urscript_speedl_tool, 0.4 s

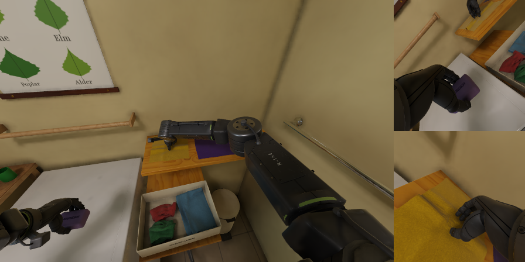R -147 479 527, 0 100 2, -19 -2 98, 27, tips 13 21 104, 18 62 106, 4 60 106, -11 61 102, -24 62 92. L -377 455 168, 1 100 0, 9 0 -100, 45, tips 13 -13 105, 17 -74 107, 3 -68 106, -11 -68 102, -23 -70 92. Base. Head -20 35. Camera 751, 0 58 81, 100 0 0

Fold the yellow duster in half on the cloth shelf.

speedl(in_tool([-0.002, 0.001, 0.000, 0.00, 0.00, 0.00]), a=5) # right
rq_move(249) # right
set_thumb([0.006, 0.060, -0.017]) # right
set_index([-0.004, -0.041, -0.010]) # right
set_middle([0.000, -0.019, -0.008]) # right
set_ring([0.000, -0.018, 0.000]) # right
set_little([0.002, -0.016, 0.000]) # right
speedl(in_tool([0.000, 0.000, 0.000, 0.00, 0.00, 0.00]), a=5) # left
rq_move(161) # left
set_thumb([0.000, 0.000, 0.000]) # left
set_index([0.000, 0.000, 0.000]) # left
set_middle([0.000, 0.000, 0.000]) # left
set_ring([0.000, 0.000, 0.000]) # left
set_little([0.000, 0.000, 0.000]) # left
set_base([0.000, 0.000, 0.000])
set_head([0.00, 0.00])
